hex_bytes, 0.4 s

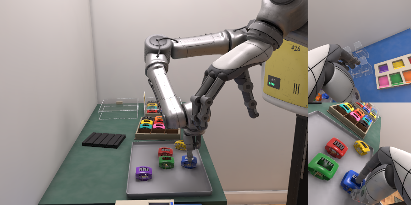R 117 512 1003, 0 100 0, 8 0 100, 7, tips 16 34 135, 17 67 136, 7 47 80, -11 43 72. L 134 201 564, 0 100 0, 94 0 35, 104, tips 9 10 133, 25 -112 135, 7 -113 135, -11 -113 131. Base. Camera 566, -1 29 96, 100 2 0

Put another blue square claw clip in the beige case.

80080088C800800800F0F800800800800800800800800800800800800800800800800800800000800800800800800800800800800800800800800800800
